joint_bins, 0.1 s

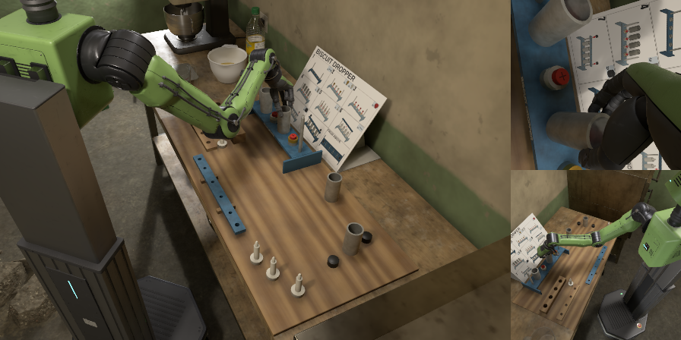R joints 31 22 78 -86 -8, 574 -398 153, -30 -33 -90, 95 -17 -25, 41, tips 13 18 124, 24 76 125, 6 74 125, -10 42 57. Torso joints 887. Base. Camera -622 -697 969, 71 24 -66, 32 -95 0

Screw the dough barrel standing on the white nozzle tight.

132 130 122 121 170 70 128 128 128 128 128 128 128 128 128 128 128 128 128 128 128 128
